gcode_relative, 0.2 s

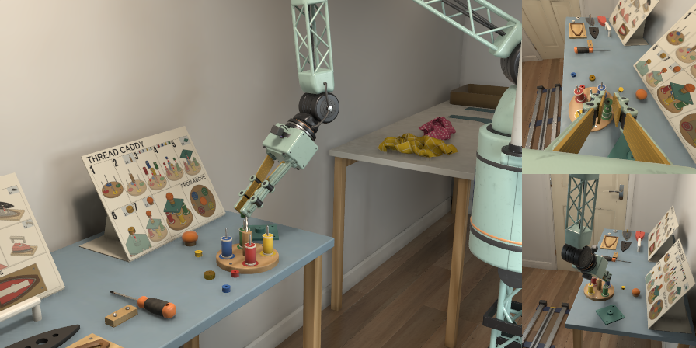R 588 487 131, 23 67 -70, 95 -32 0, 19. Base. Camera -423 1753 713, 58 -76 -29, -80 -60 -1

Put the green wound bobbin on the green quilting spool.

G91 G1 X0.0 Y0.0 Z-7.3 A0.0 B0.0 C0.0 S14.3
